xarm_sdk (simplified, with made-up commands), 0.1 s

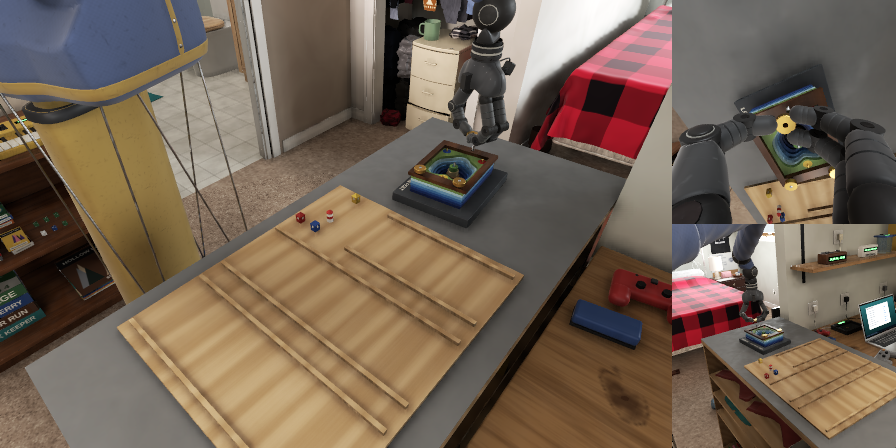R 843 192 967, 0 1 -100, 78 -63 0, 12, tips 0 -19 158, 15 16 160, -15 15 160. Camera 953 -728 1438, -35 69 -63, 91 42 -4
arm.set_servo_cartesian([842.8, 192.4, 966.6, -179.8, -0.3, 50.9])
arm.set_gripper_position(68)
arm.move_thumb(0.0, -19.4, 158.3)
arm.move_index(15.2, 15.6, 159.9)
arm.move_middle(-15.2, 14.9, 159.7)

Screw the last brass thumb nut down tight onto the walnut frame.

arm.set_servo_cartesian([844.9, 197.2, 958.4, -179.7, -0.3, 54.9])
arm.set_gripper_position(0)
arm.move_thumb(0.0, -14.5, 156.2)
arm.move_index(15.2, 12.1, 158.8)
arm.move_middle(-15.2, 10.4, 157.8)
